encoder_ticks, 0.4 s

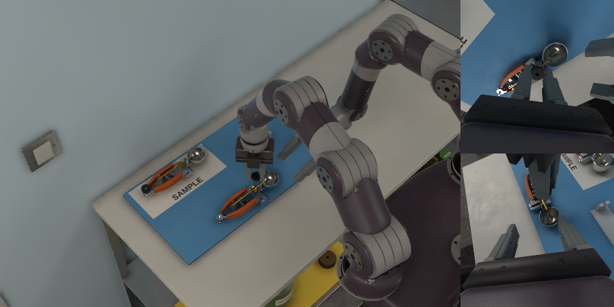R joints -5 40 34 97 103 47 10, 446 6 93, 20 74 -64, 97 -26 0, 72. L joints -13 46 19 81 1 36 142, 497 87 85, -3 0 -100, -76 -65 3, 23. Torso joints 827. Base. Camera -239 803 1446, 48 -41 -78, -68 -73 -3
1989,2508,2434,3153,3225,2587,2167,72,1902,2575,2264,2968,2059,2453,3667,23,827,0,0,2048

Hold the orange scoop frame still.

1957,2577,2395,3069,3224,2566,2238,72,2042,2538,2296,3017,2050,2395,3681,18,827,0,0,2048
